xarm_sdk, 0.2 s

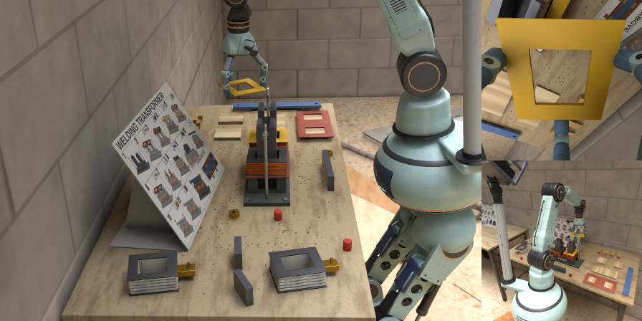R 451 -104 245, 2 0 -100, 99 -16 2, 101, tips 0 -64 146, 53 30 146, -44 25 147. Base. Camera 608 1551 802, -8 -90 -43, -99 11 -4
arm.set_servo_cartesian([451.3, -104.0, 245.4, 178.9, -0.1, 80.9])
arm.set_gripper_position(605)
arm.move_thumb(0.0, -64.1, 146.4)
arm.move_index(53.5, 30.2, 146.3)
arm.move_middle(-43.5, 24.8, 146.6)
base.move(0.0, 0.0, 0.0)

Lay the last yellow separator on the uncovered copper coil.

arm.set_servo_cartesian([443.4, -63.5, 256.4, 179.4, -0.2, 100.4])
arm.set_gripper_position(513)
arm.move_thumb(0.0, -49.3, 146.9)
arm.move_index(41.0, 15.8, 145.6)
arm.move_middle(-38.6, 20.1, 146.0)
base.move(-0.2, -0.2, 0.0)
